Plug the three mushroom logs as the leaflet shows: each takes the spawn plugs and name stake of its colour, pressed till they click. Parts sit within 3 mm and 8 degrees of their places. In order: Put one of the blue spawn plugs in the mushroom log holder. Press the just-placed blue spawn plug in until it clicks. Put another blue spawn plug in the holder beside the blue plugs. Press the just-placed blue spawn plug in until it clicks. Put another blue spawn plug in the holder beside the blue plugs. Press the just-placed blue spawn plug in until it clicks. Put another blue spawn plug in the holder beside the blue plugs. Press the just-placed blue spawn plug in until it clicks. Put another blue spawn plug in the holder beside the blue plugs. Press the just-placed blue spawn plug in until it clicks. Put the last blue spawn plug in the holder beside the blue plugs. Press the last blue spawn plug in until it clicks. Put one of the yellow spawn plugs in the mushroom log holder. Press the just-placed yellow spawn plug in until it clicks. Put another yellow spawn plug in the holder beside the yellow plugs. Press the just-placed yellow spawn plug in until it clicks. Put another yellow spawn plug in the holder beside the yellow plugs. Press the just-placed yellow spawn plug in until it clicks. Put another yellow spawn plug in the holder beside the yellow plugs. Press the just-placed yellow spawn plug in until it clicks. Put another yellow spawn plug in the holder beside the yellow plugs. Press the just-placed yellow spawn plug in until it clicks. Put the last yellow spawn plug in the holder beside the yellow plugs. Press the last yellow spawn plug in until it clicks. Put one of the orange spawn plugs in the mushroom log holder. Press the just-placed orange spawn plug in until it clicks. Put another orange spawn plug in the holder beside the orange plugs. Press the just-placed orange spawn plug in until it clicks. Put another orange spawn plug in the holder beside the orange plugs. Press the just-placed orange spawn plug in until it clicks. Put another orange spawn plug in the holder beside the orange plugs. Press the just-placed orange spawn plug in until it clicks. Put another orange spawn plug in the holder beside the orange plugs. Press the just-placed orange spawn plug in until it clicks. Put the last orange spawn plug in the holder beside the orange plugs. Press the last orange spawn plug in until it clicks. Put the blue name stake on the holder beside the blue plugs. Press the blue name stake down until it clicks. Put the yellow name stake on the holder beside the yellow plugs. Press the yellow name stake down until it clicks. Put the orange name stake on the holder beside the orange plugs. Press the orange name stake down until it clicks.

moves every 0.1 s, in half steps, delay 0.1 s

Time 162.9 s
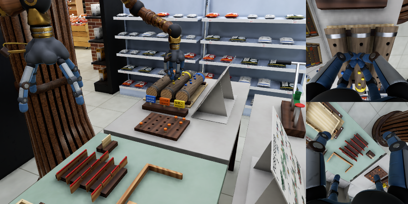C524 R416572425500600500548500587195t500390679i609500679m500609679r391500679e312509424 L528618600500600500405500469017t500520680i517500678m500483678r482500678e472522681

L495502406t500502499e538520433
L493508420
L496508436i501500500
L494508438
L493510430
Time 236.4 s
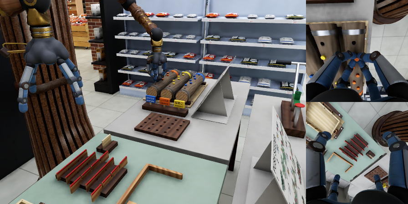C524 R416572425500600500548500588195t500390679i609500679m500609679r391500679e313509424 L502627621500600500405500469010t500514678i515500678m500485678r485500678e453512702

hold
hold
L498500500t500494497i492500496m500508496r509500495
L498496500t500498499i497500499m500503499r503500499
L498492500t500501500i501500500m500499500r499500500
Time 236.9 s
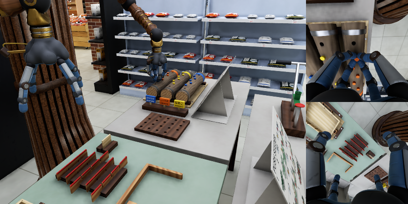C524 R417572425500600500548500587195t500390679i609500679m500609679r391500679e313509424 L502627621500600500405500469011t500515679i516500679m500484678r485500679e453512702

L498488500t500501500m500499500r499500500
L498482502t500502499i502500499m500498499r498500499
L498480502t500498499i497500499m500503499r504500499
L498482500t500493497i490500496m500509496r510500495
L500488500t500489495i484500492m500516492r516500492
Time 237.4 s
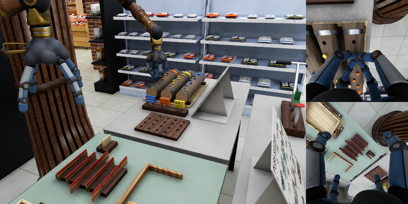C524 R416572425500600500548500587195t500390679i609500679m500609679r391500679e312509424 L502623621500600500405500469009t500514678i514500678m500486677r487500678e453511704

L500494500t500499501i499500501m500501501r501500501
Lt500499502i499500502m500500502r500500502
L498500500i499500502m500501502r501500502
L498502502t500496500i496500500m500504500r504500500
L498504502t500494500i494500500m500505500r506500500
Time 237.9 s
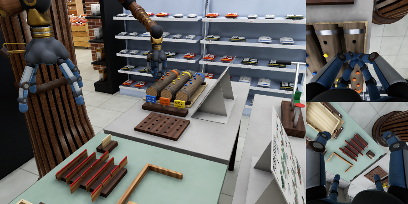C524 R417572425500600500548500587195t500390679i609500679m500609679r391500679e313509424 L502623621500600500405500469006t500512680i512500680m500487679r488500680e453510704

L498504500t500493499i494500499m500506499r506500499
L498508500m500507499
L498512500t500492496i491501495m500509495r510501495
L498516500t500491495i488501494m500512494r512501494
L498518502t500490495i487501493m500513493r513501493
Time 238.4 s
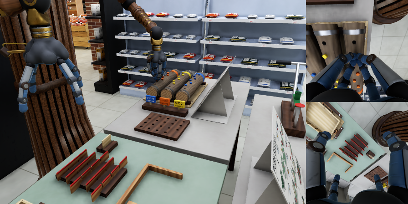C524 R416572425500600500548500587195t500390679i609500679m500609679r391500679e313509424 L502625621500600500405500469003t500510681i511499681m500488681r489499681e453511703

L498522502t500490495i486501493m500513493r514501493e505506493
L498524502t500489494i485501492m500514492r515501492
hold
Li484501491m500515491r516501491
Lt500487493i483501490m500517490r517501490
Lt500486492i481501489m500518489r519501489
hold
L498504502t500492494i488501492m500512492r512501492
